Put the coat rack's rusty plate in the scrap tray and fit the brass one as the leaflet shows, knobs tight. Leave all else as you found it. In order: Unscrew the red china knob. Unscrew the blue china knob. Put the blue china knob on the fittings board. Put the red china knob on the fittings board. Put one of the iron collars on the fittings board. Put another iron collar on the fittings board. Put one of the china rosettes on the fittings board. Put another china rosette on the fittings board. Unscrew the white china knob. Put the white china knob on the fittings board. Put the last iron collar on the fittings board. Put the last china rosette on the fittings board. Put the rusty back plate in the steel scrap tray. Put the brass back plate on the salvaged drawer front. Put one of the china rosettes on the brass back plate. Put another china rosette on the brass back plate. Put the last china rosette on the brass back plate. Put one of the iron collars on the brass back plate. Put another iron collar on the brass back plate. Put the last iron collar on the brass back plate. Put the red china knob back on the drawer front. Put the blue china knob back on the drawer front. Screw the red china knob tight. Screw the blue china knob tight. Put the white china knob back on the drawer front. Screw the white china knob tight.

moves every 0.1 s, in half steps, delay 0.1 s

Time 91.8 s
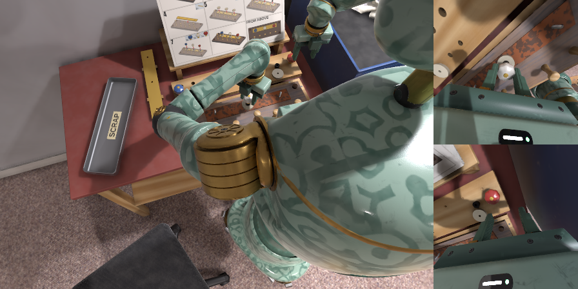C568 R574697410500600500599500511054e628600386 L524701371500600500586500450033e467657327

L501498502500390500500
L501498502500390500500
L501498502501390502500e500496504
L501498502501390502500
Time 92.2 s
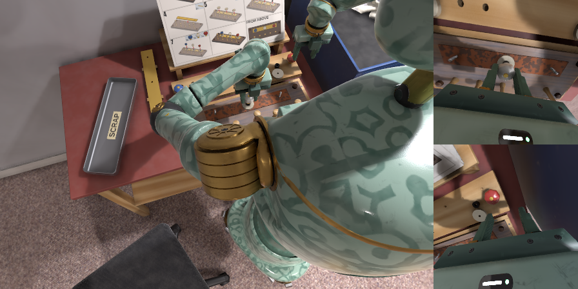C568 R574697410500600500599500511054e628600386 L524701371500600500596500529033e466655328

L501498502501390502500
L498498501501398502500e497496503
L498500501501436502500
L498500501501476502500
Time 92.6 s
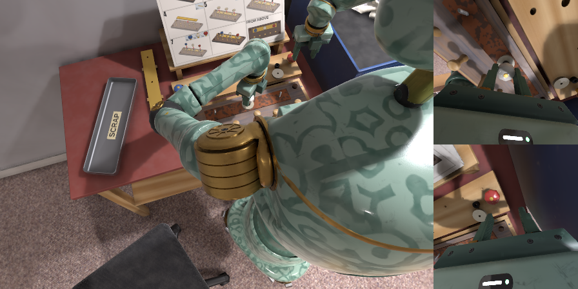C568 R574697410500600500599500511054e628600386 L524701371501600500550500587033e466655329

hold
hold
L498500501501504502510
L498500501501516502500
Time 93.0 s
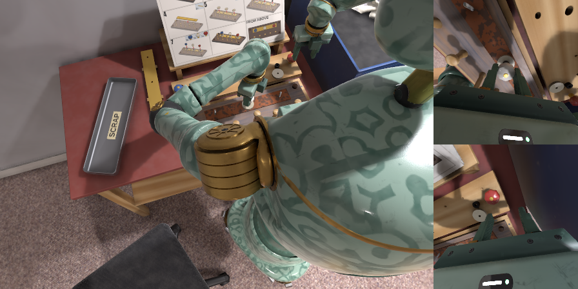C568 R574697410500600500599500511054e628600386 L524701371501600500546500589033e466655329

L498500501501552502500
L502498499500588500500
L502498499498606501500e505506496
L499498498498610501500
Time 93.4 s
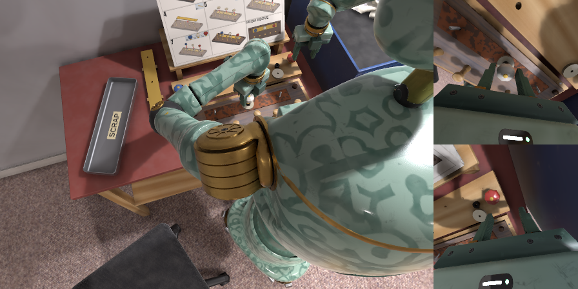C568 R574697410500600500599500511054e628600386 L524701371500600501581500559043e466655329

L499500498499610498500
L501500497499610498500e504508494
L502500499500608500500
L500500500500608500500
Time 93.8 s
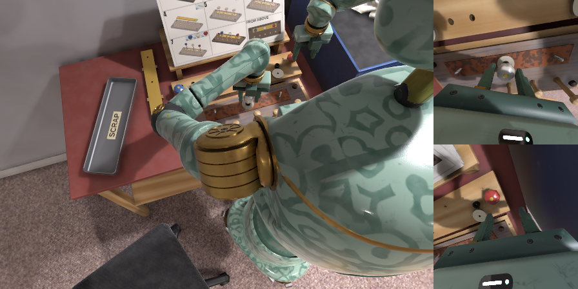C568 R574697410500600500599500511054e628600386 L524701371501600500598499481043e466656328

L500498500500610500500e505508497
L499498498500610500500
L501500497500608500500
L500500500500608500500e505506497
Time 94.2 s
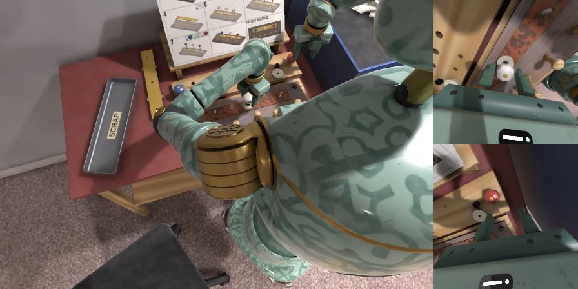C568 R574697410500600500599500511054e628600386 L524701371500600500553500415043e467657327

L500500500498610501500
L500500500500610500500e506506495
L500498500499610498500
L501498497500610500500e506508495
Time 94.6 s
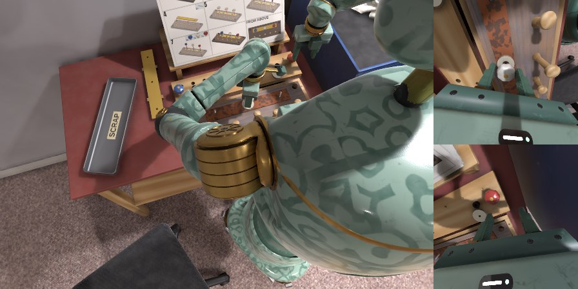C568 R574697410500600500599500511054e628600386 L524701371500600500475500403043e468658327

L501500497500608500500
L502500499499608498500
L498498501500610500500e506508495
L500498500500610500500
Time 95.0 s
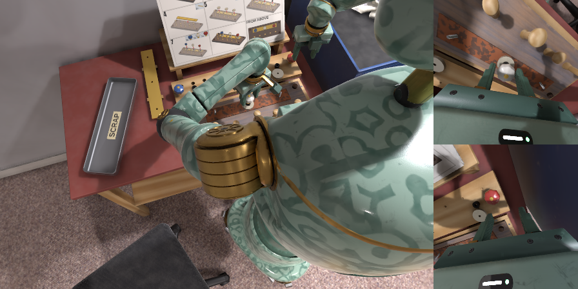C568 R574697410500600500599500511054e628600386 L524701371500600499412500452043e469660326

L501500497500608500500
L500500500499608498500e506508493
L500500500499610498500
L501500497500610500500
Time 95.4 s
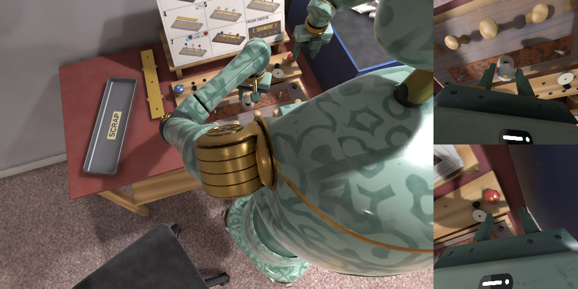C568 R574697410500600500599500511054e628600386 L524701371500600499405500531043e471661325

L499498498500610500500e506508495
L500498500499610498500
L502500499499608498500
L500500500500602500500e508508494
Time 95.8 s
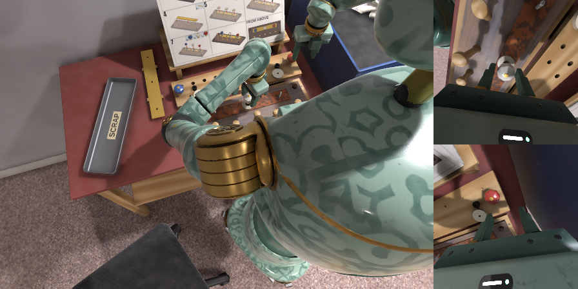C568 R574697410500600500599500511054e628600386 L524701371500600500458500591043e472663324

L500500500500564500500
L500500500500522500500
hold
L499498498500500500460
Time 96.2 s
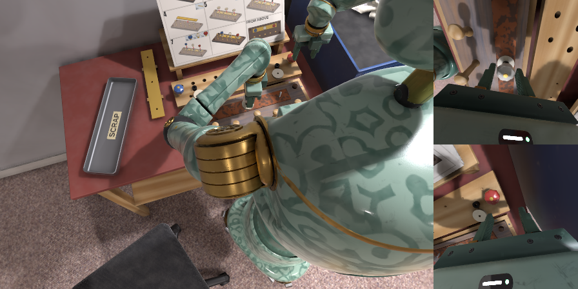C568 R574697410500600500599500511054e628600386 L524701371500600500496500600043e473664323

L501498497500500500460
L500498500500500500466
hold
L500498500500492500500
L500498500500456500500
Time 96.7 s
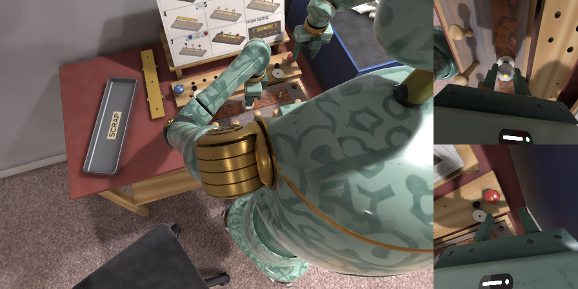C568 R574697410500600500599500511054e628600386 L524701371500600500496500600033e473664323

L499498498501416502500
L499498498501398502500e495494504
L499498498501396502500
L501498497501396502500
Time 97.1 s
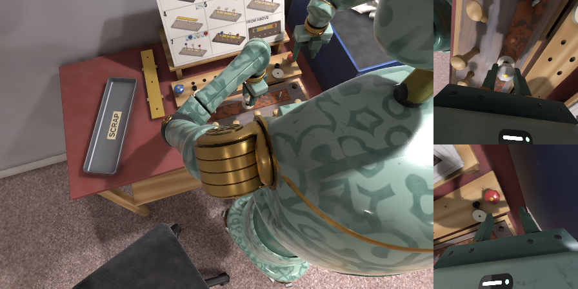C568 R574697410500600500599500511054e628600386 L524701371500600500447500585033e472663324

L501498497501396502500e495494504
L501498497501396502500
L501498497501396502500
L501498497501394502500e496494506
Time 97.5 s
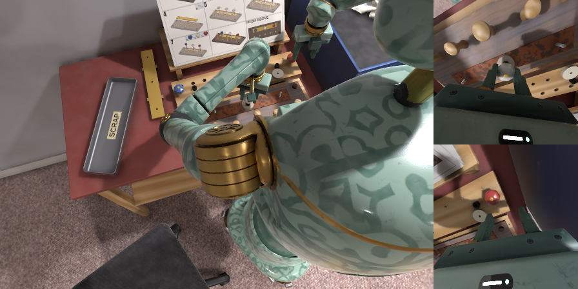C568 R574697410500600500599500511054e628600386 L524701371501600500403501523033e471661324

L501498497499394503500
L501498497499396503500e498494505
L501498497499396503500
L501498497499396503500
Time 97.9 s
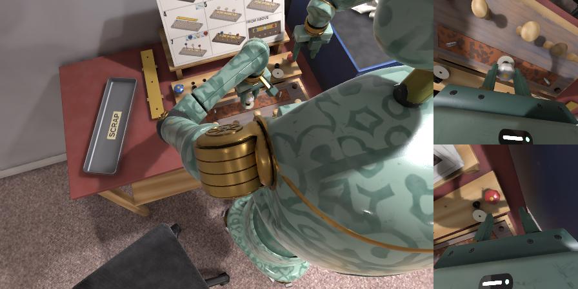C568 R574697410500600500599500511054e628600386 L524701371501600500415501447033e469660325

L501498497499394503500e498492510
L501498497499396503500
L502498499499396503500
L502498499499394503500e502494508
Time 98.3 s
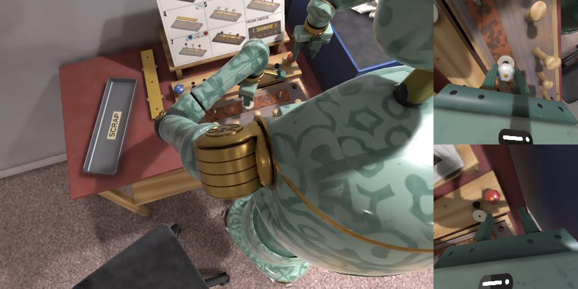C568 R574697410500600500599500511054e628600386 L524701371501600501477501403033e468659326

L502498499498394501500
L502498499498396501500
L502498499498396501500e499492507
L502498499498394501500
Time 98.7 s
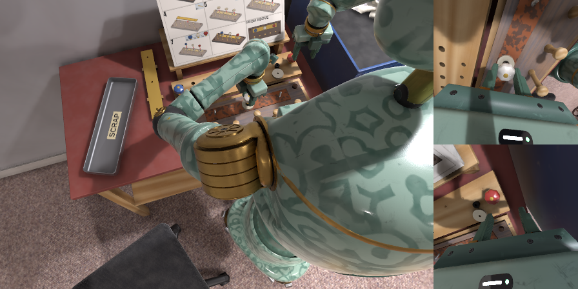C568 R574697410500600500599500511054e628600386 L524701371500600501552501415033e467657327

L502498499498394501500
L502498499500396500500e498496505
L500498500500404500500
L500496500500438500500
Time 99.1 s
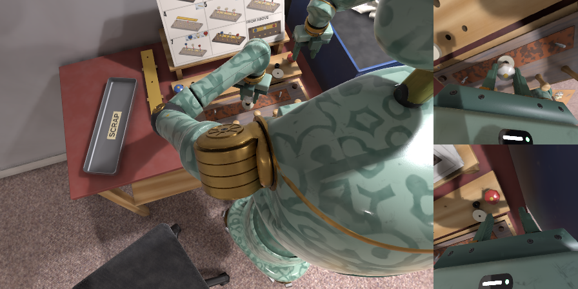C568 R574697410500600500599500511054e628600386 L524701371500600500597500477033e467656328

hold
L500496500
hold
hold
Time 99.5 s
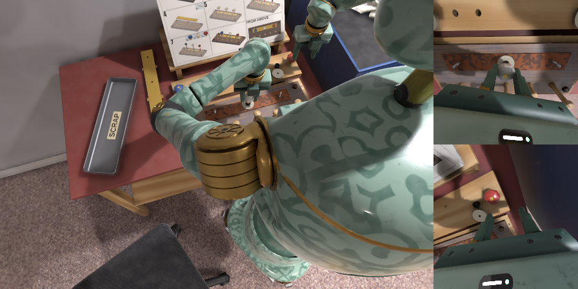C568 R574697410500600500599500511054e628600386 L524701371500600500600500504033e466655329

hold
L500484500
L497470503
L484474514
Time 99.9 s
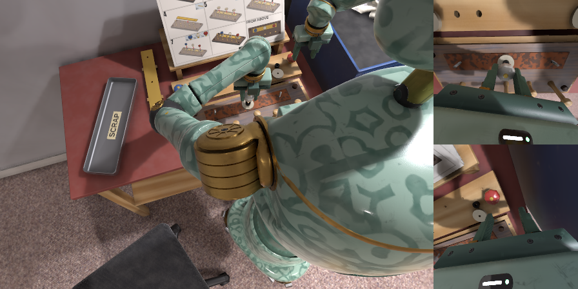C568 R574697410500600500599500511054e628600386 L524698371500600500600500504033e466654329

L468486526
L446494545e487494495
L428498559500498500500e488496492
L420500565
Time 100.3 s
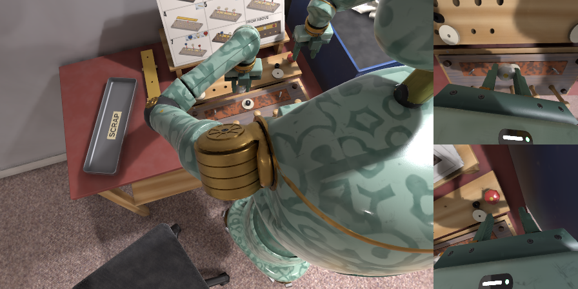C568 R574697410500600500599500511054e628600386 L515696379500600500600500504033e463651330

L421498567
L428500559
L439506550
L459522534503500501500
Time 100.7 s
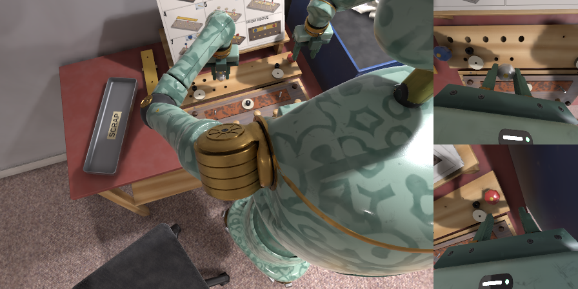C568 R574697410500600500599500511054e628600386 L499696392500600499600500504033e461649331

L478536519
L493546508
L498548501
L501536497
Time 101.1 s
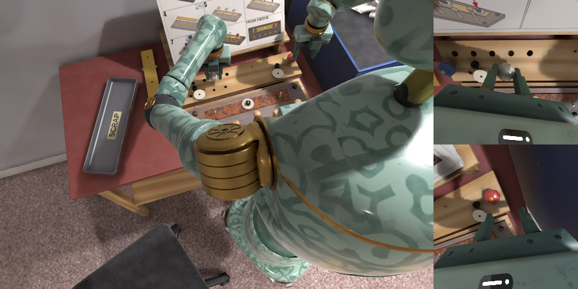C568 R574697410500600500599500511054e628600386 L495705396500600500600500504033e463651331

L502518499
hold
L501502497
hold
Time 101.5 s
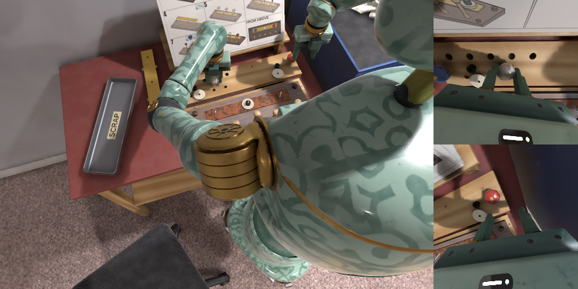C568 R574697410500600500599500511054e628600386 L495708396500600500600500505033e465653330

hold
L501500497500500500515
hold
L500500500
hold
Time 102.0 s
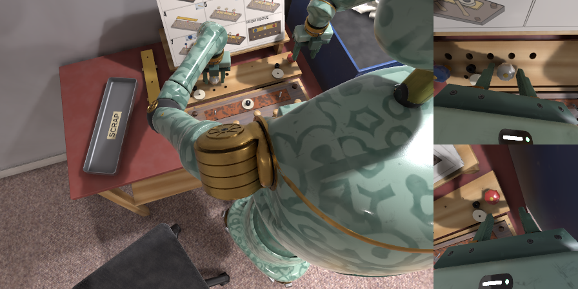C568 R574697410500600500599500511054e628600386 L495709396500600500600500505048e465653330

L500488500
L500470500
L505458496
L511460491
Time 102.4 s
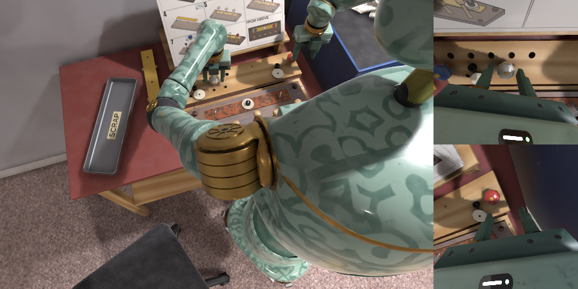C568 R574697410500600500599500511054e628600386 L495706396500600501600500505048e464652330

L523470478500500500496
L542486463
L562498447498500501495e506516489
L575502437e513520490
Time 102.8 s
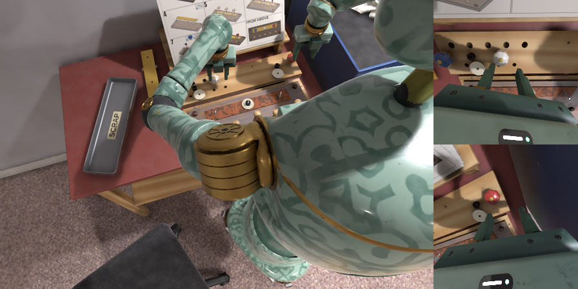C568 R574697410500600500599500511054e628600386 L500700392500600501600500505044e462651330

L580502435499500498495
L581504432
L569502440
L552502454
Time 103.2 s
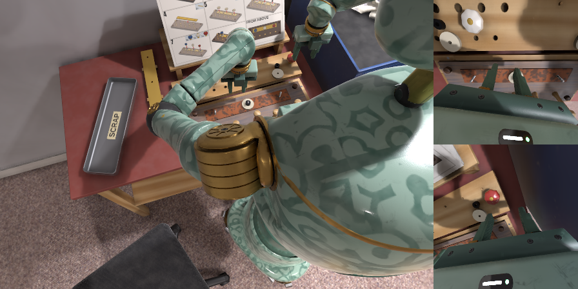C568 R574697410500600500599500511054e628600386 L517700378500600501600500505034e464655328

L531502472
L515500489
hold
hold
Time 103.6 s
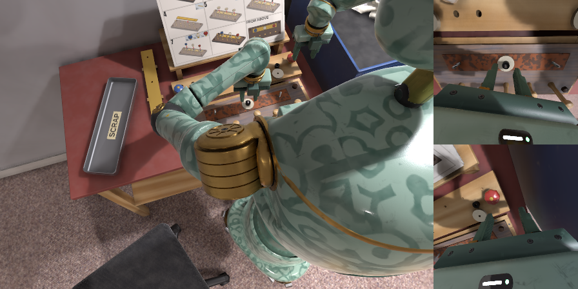C568 R574697410500600500599500511054e628600386 L524700371500600501600500505034e466656328

hold
L499512498
L499526498
L500530500
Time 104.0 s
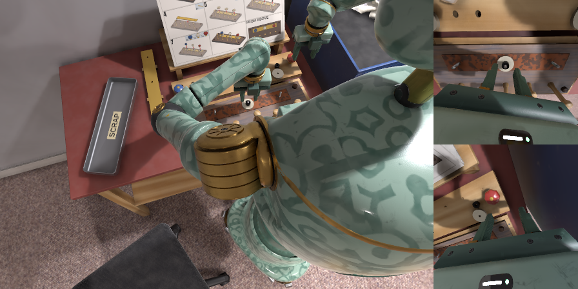C568 R574697410500600500599500511054e628600386 L524701371501600500600499505034e467656328

L500524500e510518489
L500518500
L499512498
hold
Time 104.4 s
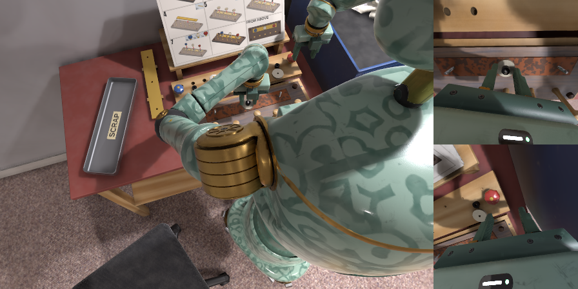C568 R574697410500600500599500511054e628600386 L524707372501600500600499505034e468660325

hold
hold
L502498499500500500466
hold
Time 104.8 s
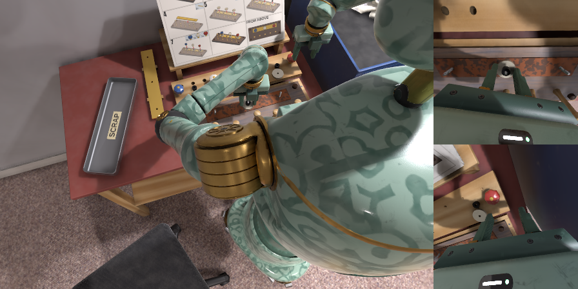C568 R574697410500600500599500511054e628600386 L524708371501600500600499505034e468660325

L500500500
L500500500
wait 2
L500480500
L500462500
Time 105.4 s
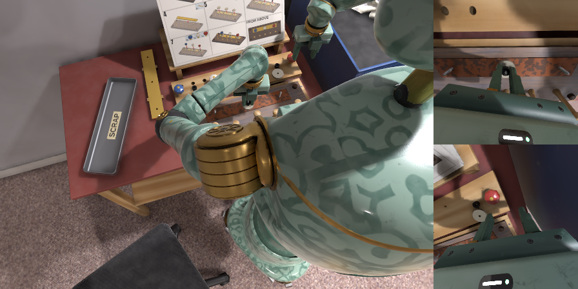C568 R574697410500600500599500511054e628600386 L524708372501600500600499505016e468660325

L494458507
L489464518
L477478541
L467492562
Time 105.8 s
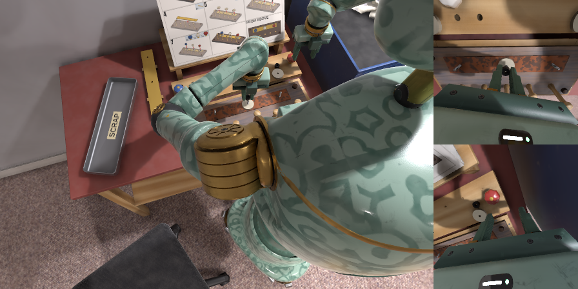C568 R574697410500600500599500511054e628600386 L523700373501600501600499505016e466655329

L458498581e515490519
L452500588e522490523
L455502580e522490523
L464506565
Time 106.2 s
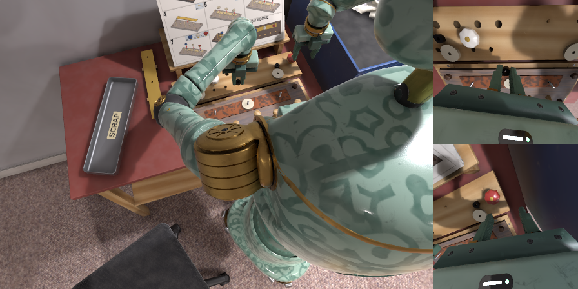C568 R574697410500600500599500511054e628600386 L514699389501600499600499505016e469652333

L475522542
L487536524
L495546509
L499546503
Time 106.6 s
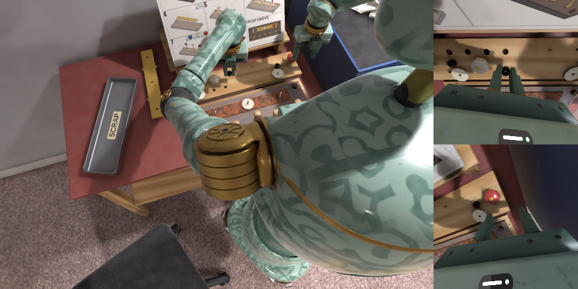C568 R574697410500600500599500511054e628600386 L508704400501600499600499505016e473652336

L499536498
L501520497
hold
hold
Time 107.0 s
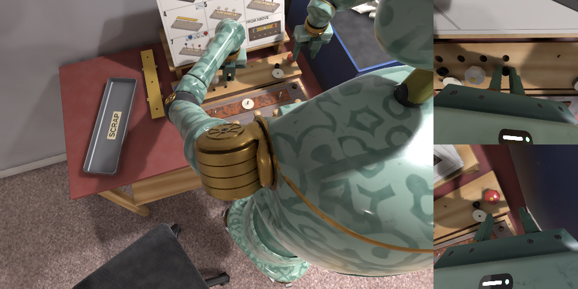C568 R574697410500600500599500511054e628600386 L508711400501600500600500505016e475654335

L500500500
hold
L500500500500500500516
hold
hold
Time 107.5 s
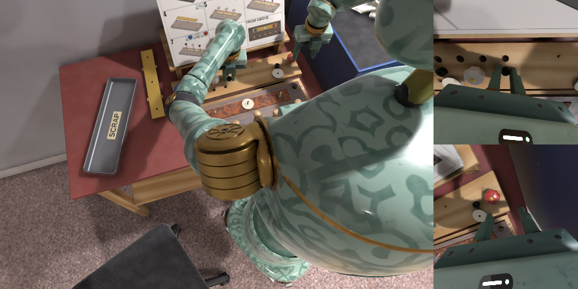C568 R574697410500600500599500511054e628600386 L508711400501600500600499505032e475654335

hold
L499496498
L499482498
L500466500
L501452497
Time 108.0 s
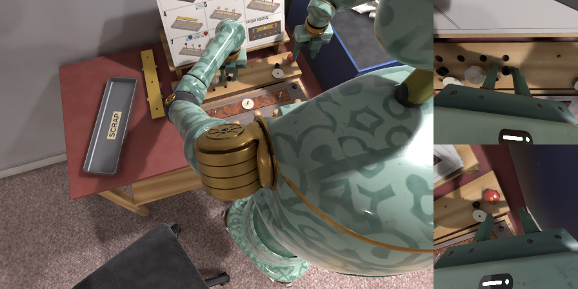C568 R574697410500600500599500511054e628600386 L508710400501600500600499505032e475654335

L504448494500500500503
L510462482
L516478468498500501508
L529490447
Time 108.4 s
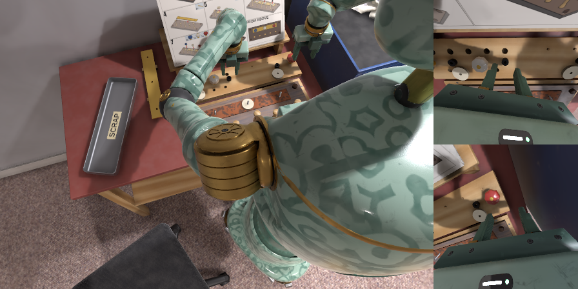C568 R574697410500600500599500511054e628600386 L509701398501600501600499504035e472651336

L538496430500500500507
L544500418
L545502416498502501505e491518476
L539504427
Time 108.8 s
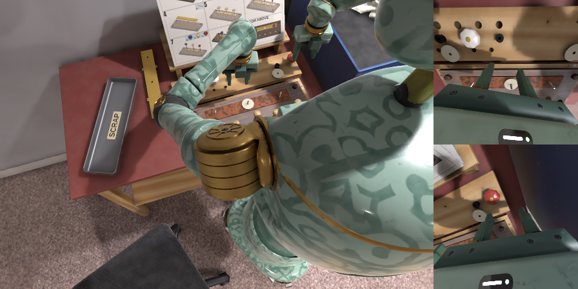C568 R574697410500600500599500511054e628600386 L517699385500600501600500505048e468654331

L531508444
L520520462
L512532479
L505538491
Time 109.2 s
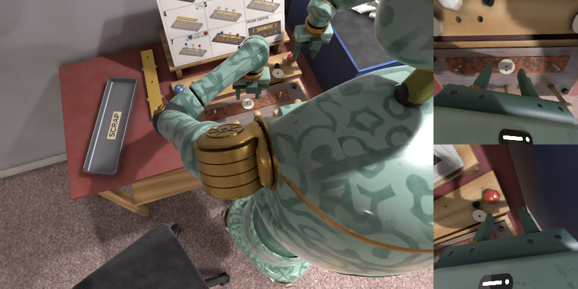C568 R574697410500600500599500511054e628600386 L523701373500600501600500504053e467657328

L501538497
L501526497
L500514500
L500506500
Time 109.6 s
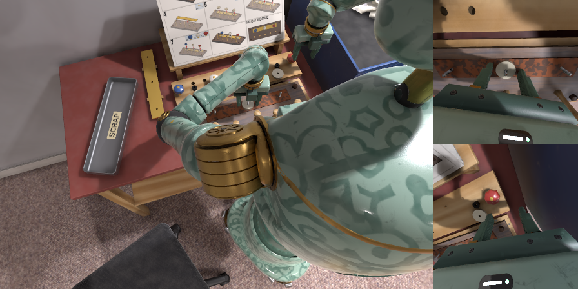C568 R574697410500600500599500511054e628600386 L524709371500600500600500504053e469660325

hold
hold
L499498498500500500460
L499500498500500500460
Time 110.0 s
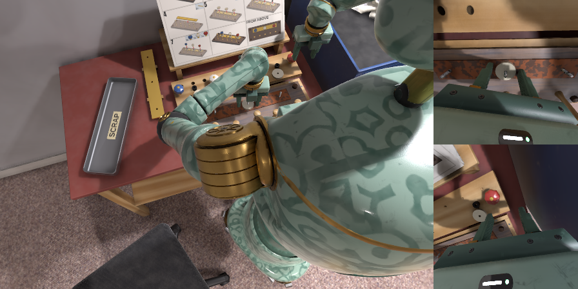C568 R574697410500600500599500511054e628600386 L524710372500600500600500504053e469661324

L500500500500500500460
L502500499500500500490
L502500499500500500490
L500500500500500500490
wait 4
L499482498
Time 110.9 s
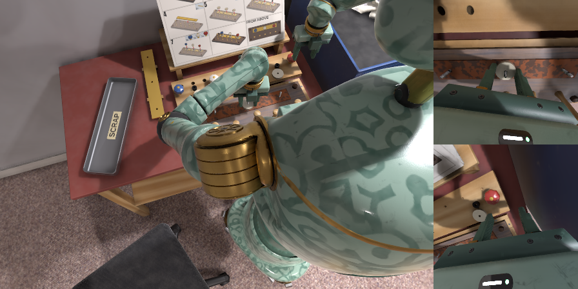C568 R574697410500600500599500511054e628600386 L524710372500600500600500504039e469661324

L499464498
L499454503e492484517
L497454508e493482519
L489466525e498482519
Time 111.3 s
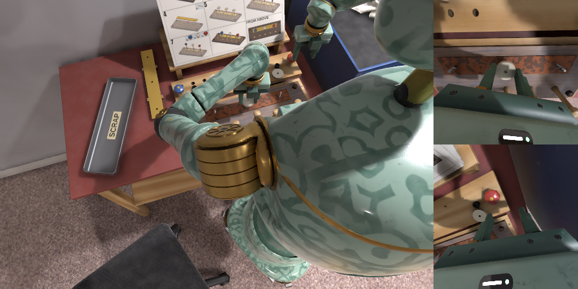C568 R574697410500600500599500511054e628600386 L524704372500600500600500504039e468658326

L482482541
L473494561
L465498573502498499500
L466502569
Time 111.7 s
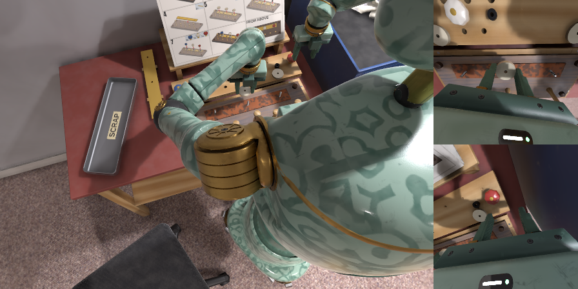C568 R574697410500600500599500511054e628600386 L521699378500600499600500504039e468655331

L473510552
L484526532
L492540517
L498546505
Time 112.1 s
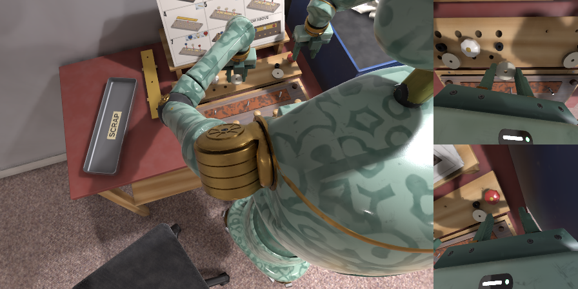C568 R574697410500600500599500511054e628600386 L514702392500600500600500505039e471654334

L498542501
L499530498
L501516497
L502506499
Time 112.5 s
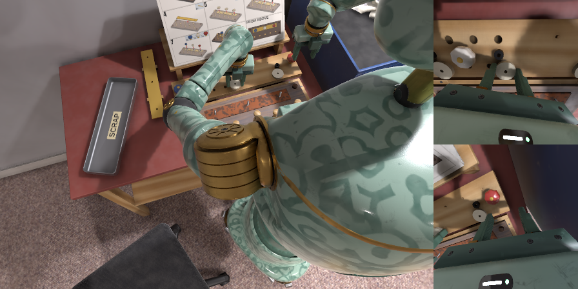C568 R574697410500600500599500511054e628600386 L514710393500600500600500505039e474657332

hold
hold
L500502500500500500515
hold
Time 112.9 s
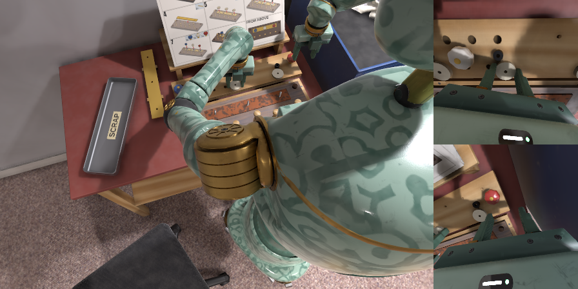C568 R574697410500600500599500511054e628600386 L514711393500600500600500505039e474657332

hold
hold
L501490497
L501472497
